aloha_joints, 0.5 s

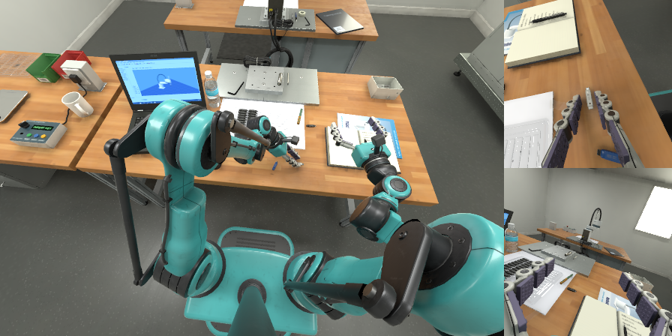R joints 34 2 150 84 48 90, 507 -275 1007, 97 24 -7, 24 -97 6, 116. L joints -19 31 147 39 78 105, 471 -134 791, 0 -64 -77, -100 0 0, 27. Torso joints 11. Camera 38 6 1499, 47 5 -88, 11 -99 0
[-0.324, 0.544, 2.558, 0.673, 1.361, 1.826, 0.24, 0.601, 0.039, 2.619, 1.474, 0.842, 1.574, 1.00, 0.011]

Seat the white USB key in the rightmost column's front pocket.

[-0.326, 0.562, 2.579, 0.672, 1.361, 1.827, 0.24, 0.601, 0.039, 2.620, 1.474, 0.842, 1.574, 1.00, 0.011]
